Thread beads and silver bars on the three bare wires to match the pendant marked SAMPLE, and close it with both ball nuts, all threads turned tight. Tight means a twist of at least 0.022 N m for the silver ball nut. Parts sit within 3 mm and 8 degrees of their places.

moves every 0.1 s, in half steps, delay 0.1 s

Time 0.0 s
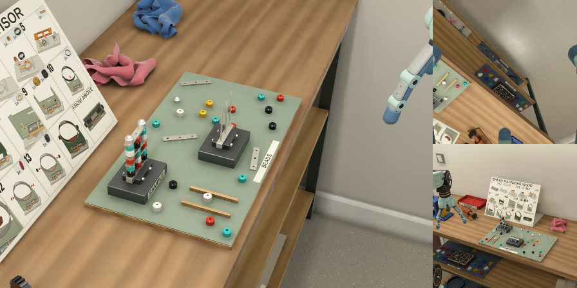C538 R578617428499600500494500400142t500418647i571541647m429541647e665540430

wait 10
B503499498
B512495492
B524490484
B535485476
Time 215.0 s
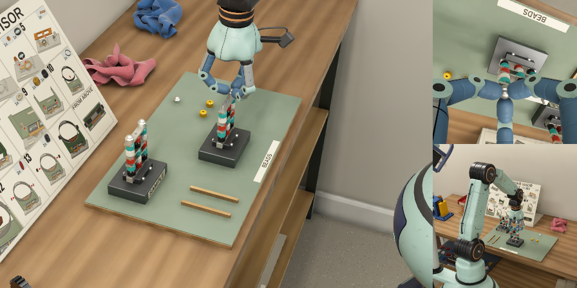C538 R515670506500600501432500427008t500488632i510506632m489506632e575551480

R500502500500618500500
R500502500500618500500
R499502502500616500500
R499502502502616501500
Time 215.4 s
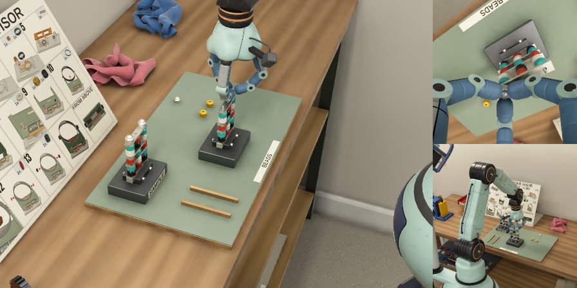C538 R515670506500600500400500496008t500488632i510506632m489506632e575551480

R500502500502616501500
R500502500500616500500
R500502500500616500500
R500502500502616499500
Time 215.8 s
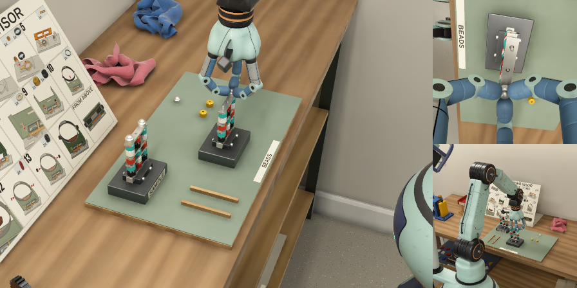C538 R514670506500600500434500575008t500488632i510506632m489506632e575551480

R500502500502616499500
R500502500500614500500
R500502500500616500500
R500502500502616501500
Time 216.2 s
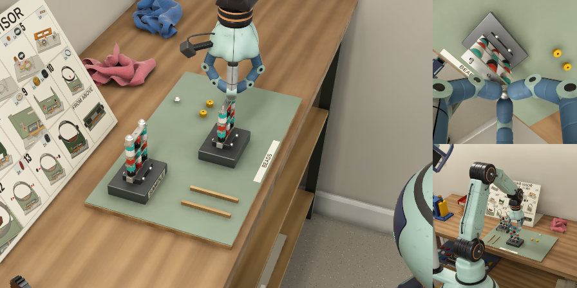C538 R514670507500600500525500597008t500488632i510506632m489506632e575551480

R500502500502618501500
R500502500502616501500
R500502500502616501500
R500502500500618500500
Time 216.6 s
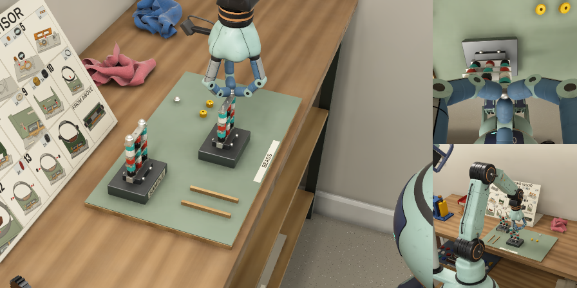C538 R514670507500600500586500551008t500488632i510506632m489506632e575551480

R500502500500608500500
R500502500501566498500
R500502500501524498500
hold
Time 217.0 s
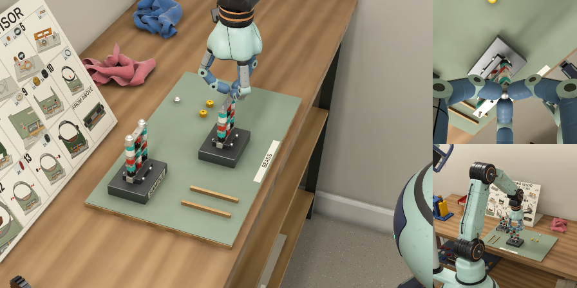C538 R515670507500600500598500481008t500488632i510506632m489506632e575551480

hold
hold
R500498500500490500500t500501499i498499499m502499498
R500496500500476500500t500501500i499500500m501500500
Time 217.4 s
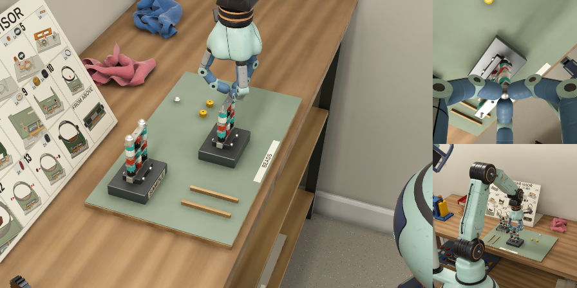C538 R515670507500600500598500479008t500488632i510506632m489506632e575551480

R498498499500438500500t500498500i502501500m498501500
R498498499499402502500t500497500i503501500m497502500
R500500500498386501500i503501500
R502500501498382499500i502501500
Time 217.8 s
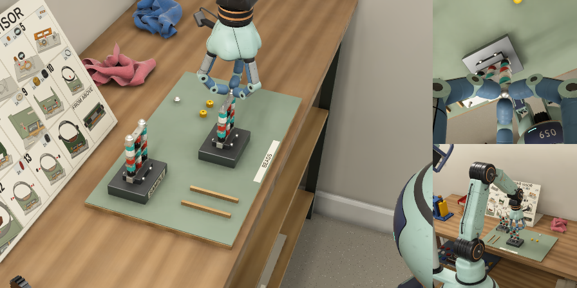C538 R514669507500600500594500533012t500486632i512507632m487507632e575551480

R500500500500382500500t500499500
R498500499499384502500
R500500500498384499500
R502500501498382499500
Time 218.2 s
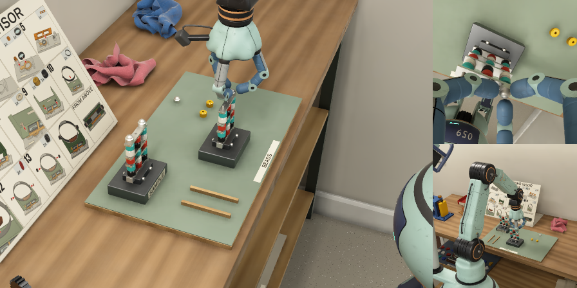C538 R514670507500600500522500598015t500484632i513507632m486508632e575551480

R500500500498382499500
R500500500500384500500
R500500500499384502500
R500500500498384501500
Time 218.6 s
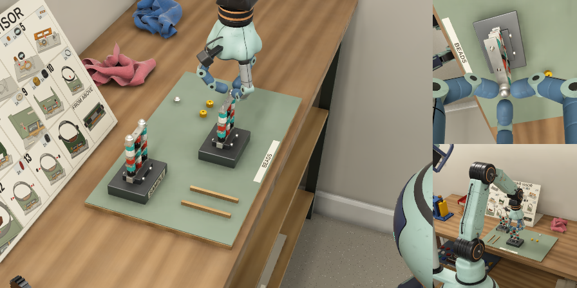C538 R514670507500600500438500579015t500484632i513507632m486508632e575551480

R500500500498382499500
R500500500500382500500
R500500500500382500500
R500500500498382499500
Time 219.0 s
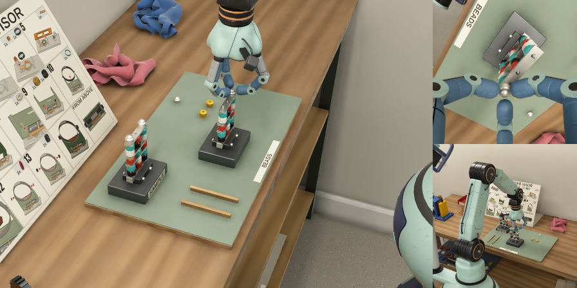C538 R514669507500600500401500513015t500484632i513507632m486508632e575551480

R500500500498380499500
R500500500500382500500
R500500500500382500500
R500500500500384500500
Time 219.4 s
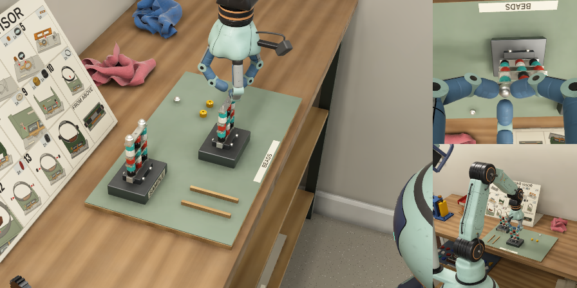C538 R515669507500600500437500423015t500484632i513507632m486508632e575551480

R500500500498382499500
R500500500498382499500
R500500500499382502500
R500502500499382502500
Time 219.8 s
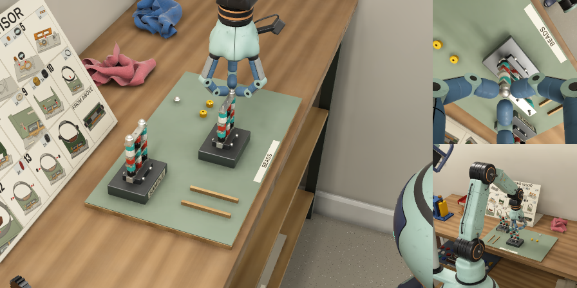C538 R514670507500600500510500400015t500484632i513507632m486508632e575551480

R500502500498382499500
R500504500498392499500
R500502500500434500500
hold
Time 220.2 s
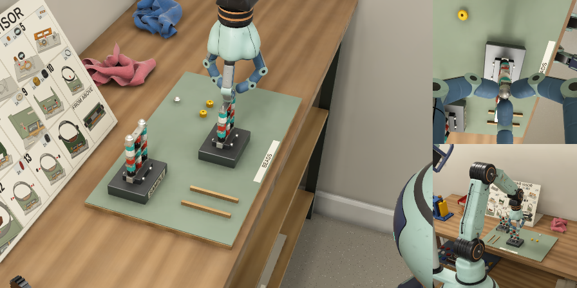C538 R514670507500600500581500441015t500484632i513507632m486508632e575551480

R500500500500496500500
hold
hold
R500500500500516500500t500505500i496498500m504498500
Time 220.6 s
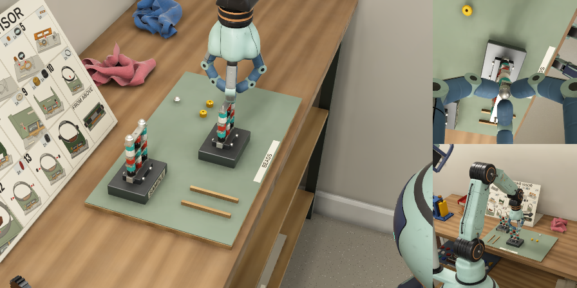C538 R514670507500600500582500443015t500484632i513507632m486508632e575551480

R500500500500536500500
R500500500502570501500i496498500
R500500500502600501500t500499500i499500500m500499500
R500502500500614500500t500501499i497498498m502498498
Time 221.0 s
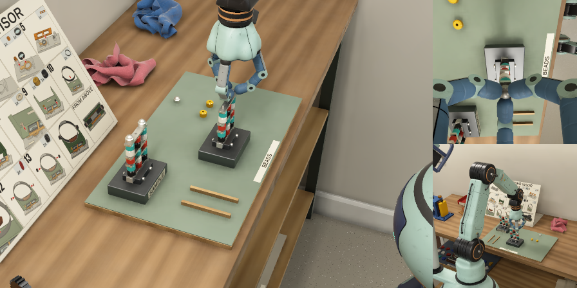C538 R514670507500600500544500410009t500488633i511506633m489507633e575551480

R500502500500616500500t500503498i495497496m504497497
R500500500501616498500m504498497
R500500500501616498500
R498502499502618501500
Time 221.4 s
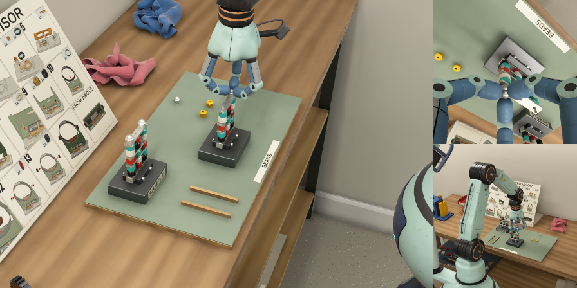C538 R515670507500600500469500405008t500488632i511506632m489506632e575551480

R498502499502616501500t500503498m504498497
R500502500500616500500i494498496m505498497
R500502500500614500500
R500502500501616498500
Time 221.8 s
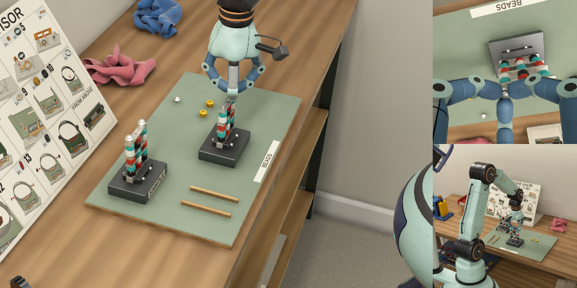C538 R515670507500600500407500463008t500488632i511505632m489506632e575551480

R500502500501618498500
R498502499502616501500
R500502500502616501500
R499502502500616500500
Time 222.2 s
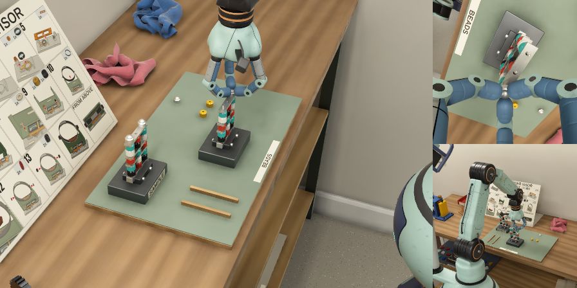C538 R515670506500600500418500558008t500488632i511505632m490506632e575551480

R499502502500616500500
R500502500502616501500
R500502500502616501500
R500502500500616500500
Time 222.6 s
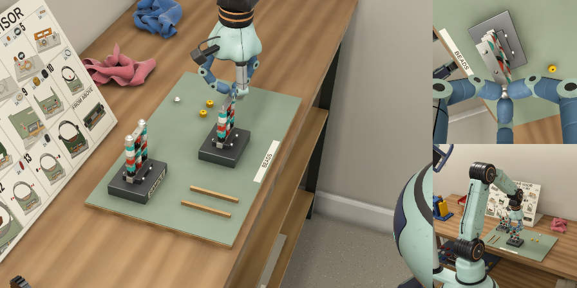C538 R514670506500600500482500598008t500488632i511505632m490506632e575551480

R500502500500616500500
R500502500501616498500m504495497
R500502500501614498500
R500502500502614501500
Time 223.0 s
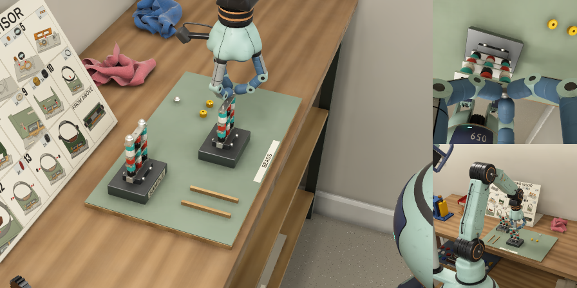C538 R514670506500600500564500576008t500488632i511505632m490508632e575551480

R500502500502616501500
R500502500502616501500
R500504500501610498500i493500496m503495497
R500504500500568500500
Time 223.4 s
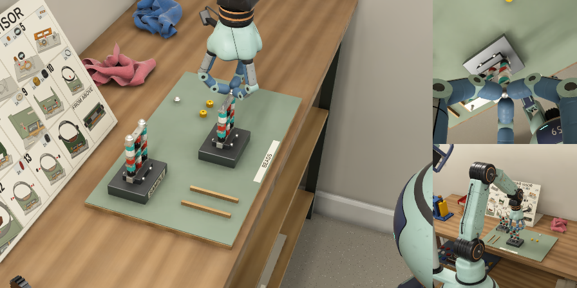C538 R515670507500600500600500490008t500488632i511505632m490507632e575551480

R500504500500524500500
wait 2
Ri495499498m503496498
Rt500501499i498500499m501499499
Rt500499500i501500500m499501500
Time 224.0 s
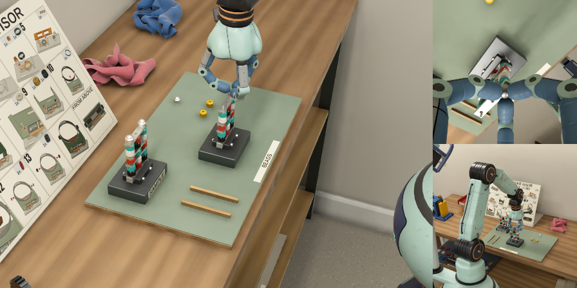C538 R515670507500600500598500479008t500488632i510506631m490507632e575551480

Rt500496500i503502500m497502500
R500502500t500494500i505503500m495503500
Rt500493501i507504501m494503501
Ri505503501
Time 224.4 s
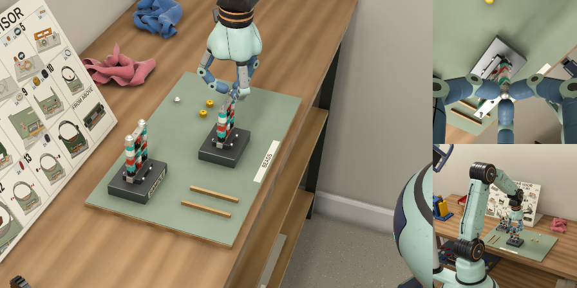C538 R515670507500600500598500479014t500484631i513507631m487509632e575551480

hold
Rm498500500
hold
R500496500
R500474500
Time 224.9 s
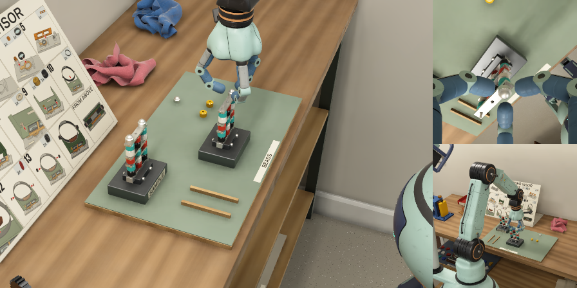C538 R515670507500600500598500480024t500480632i518510632m483510632e575551480

R497456503
R485464519500494500500
R472484536500484500500
R461506545500462500500
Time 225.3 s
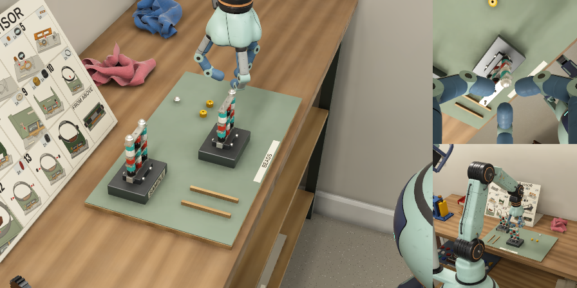C538 R512663509500600500599500483025t500480632i518510632m482510632e576551481

R458522549500438500500
R459532551500420500500
R462534550500412500500
R462538548499410502500
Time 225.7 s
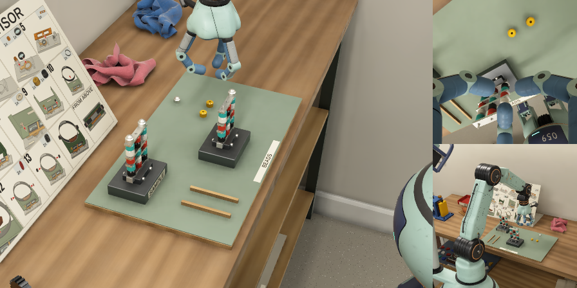C538 R503668520501600500595499532025t500480632i518510632m482510632e566558488

R463542546499410502500
R463544544499408502500
R466546543499408502500
R468548541499408502500
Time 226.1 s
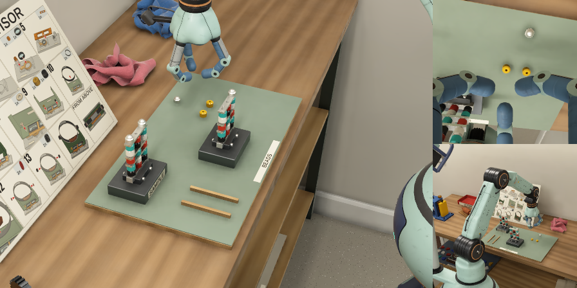C538 R495677530500600500552500586025t500480632i518510632m482510632e557568495

R469550537499412502500
R475548531499424502500
R482546522500440500500
R488538513502466501500
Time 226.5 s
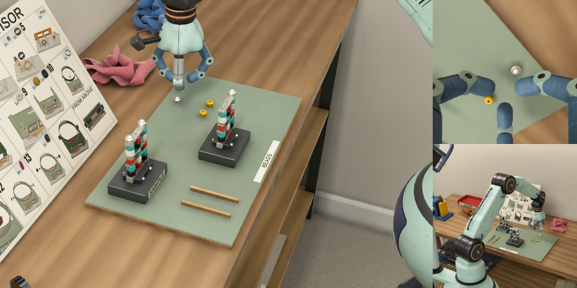C538 R490687537500600499499501600025t500480632i518510632m482510632e551576500

R494528507501488502500
R499514502
R502504501500500500500
R500500500
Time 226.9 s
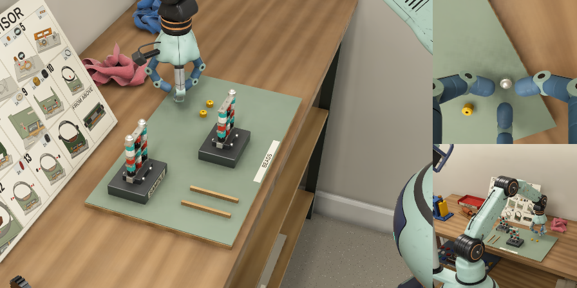C538 R488693539500600500483500599025t500480632i518510632m482510632e549581502

hold
R500502500500498500500
R499514502500486500500
R499528502500474500500
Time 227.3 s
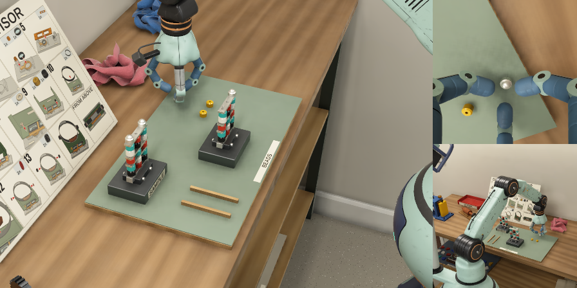C538 R488693539500600500482500598025t500480632i518510632m482510632e548581502

R499528502500480500500
R500522500
R500512500
hold
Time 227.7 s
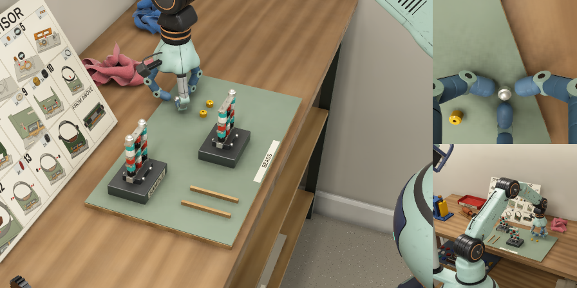C538 R488699540500600500470500595025t500480632i518510632m482510632e547584503

hold
Rt500505500i496498500m504498500
hold
hold
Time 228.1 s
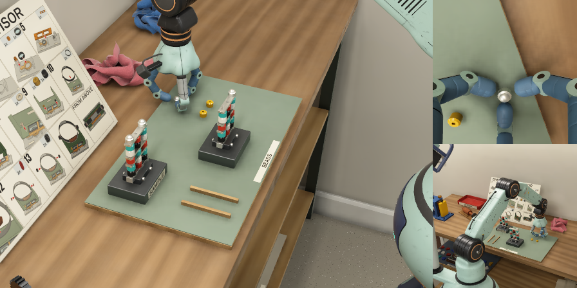C538 R488699540500600500470500595021t500482632i516509632m484509632e547584503

Rt500504500i496498500m504498500
Rm504498500
Rt500503500i496498500m504498500
Rt500504500i496498500m504497500
